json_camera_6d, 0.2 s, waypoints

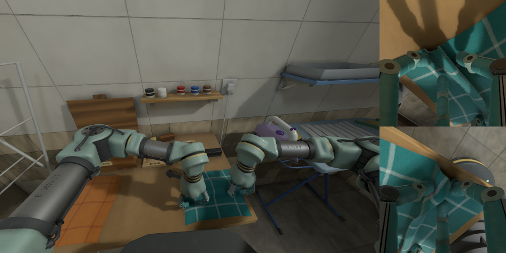R 195 266 528, 0 84 55, 15 54 -83, 23, tips 0 -22 144, 15 9 142, -16 9 142. L 10 285 495, 0 84 55, -15 -54 83, 37, tips 0 29 145, 22 -13 145, -22 -13 145. Base. Head -3 33. Camera 532, 0 -83 -55
{"right": {"position": [0.195, 0.266, 0.528], "rotation": [0.989, -0.083, 0.121, 0.147, 0.544, -0.826], "gripper": 0.023, "thumb": [0.000, -0.022, 0.144], "index": [0.015, 0.009, 0.142], "middle": [-0.016, 0.009, 0.142]}, "left": {"position": [0.010, 0.285, 0.495], "rotation": [-0.989, 0.085, -0.122, -0.148, -0.539, 0.829], "gripper": 0.037, "thumb": [0.000, 0.029, 0.145], "index": [0.022, -0.013, 0.145], "middle": [-0.022, -0.013, 0.145]}, "base": [0.000, 0.000, 0.000], "head": [-0.058, 0.579]}

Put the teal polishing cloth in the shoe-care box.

{"right": {"position": [0.195, 0.266, 0.528], "rotation": [0.989, -0.083, 0.121, 0.147, 0.545, -0.826], "gripper": 0.046, "thumb": [0.000, -0.031, 0.147], "index": [0.027, 0.015, 0.147], "middle": [-0.027, 0.015, 0.147]}, "left": {"position": [0.010, 0.285, 0.495], "rotation": [-0.989, 0.084, -0.122, -0.148, -0.540, 0.829], "gripper": 0.046, "thumb": [0.000, 0.031, 0.147], "index": [0.027, -0.016, 0.147], "middle": [-0.026, -0.016, 0.147]}, "base": [0.000, 0.000, 0.000], "head": [-0.058, 0.579]}
